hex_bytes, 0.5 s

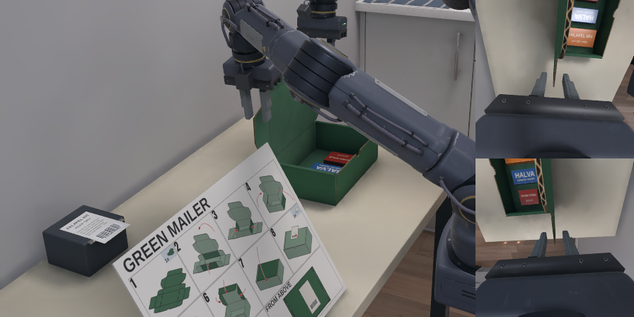R 162 630 1783, -5 99 -11, -87 1 49, 31. L 3 628 1505, 7 99 9, 87 -1 -50, 32. Base. Camera 832, -3 44 90, 100 6 0

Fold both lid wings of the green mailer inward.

8097FF8308017FA80AFED7FF7FE8288018007F1FFF800800800
